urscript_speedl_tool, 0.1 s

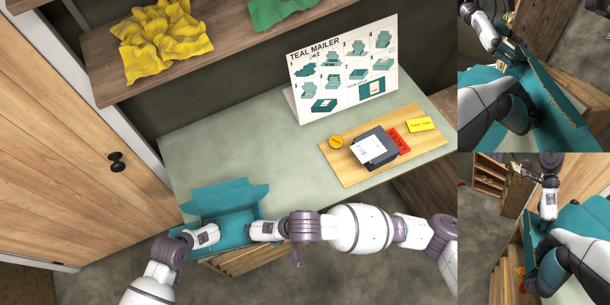R -47 1163 218, 0 100 2, -97 -1 24, 45, tips 21 26 153, 30 90 154, 6 92 155. L -261 1177 260, -27 86 44, -94 -15 -29, 0, tips 17 -46 153, 29 -63 152, 6 -66 153. Base. Camera 1200, -13 90 42, 99 15 0

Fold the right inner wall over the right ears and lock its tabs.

speedl(in_tool([0.000, 0.000, 0.000, 0.00, 0.00, 0.00]), a=5) # right
rq_move(159) # right
set_thumb([0.000, 0.000, 0.000]) # right
set_index([0.000, 0.000, 0.000]) # right
set_middle([0.004, -0.009, -0.009]) # right
speedl(in_tool([0.000, 0.000, 0.000, 0.00, 0.00, 0.00]), a=5) # left
rq_move(255) # left
set_thumb([0.000, 0.000, 0.000]) # left
set_index([0.000, 0.000, 0.000]) # left
set_middle([0.000, 0.000, 0.000]) # left
set_base([0.000, 0.000, 0.00])
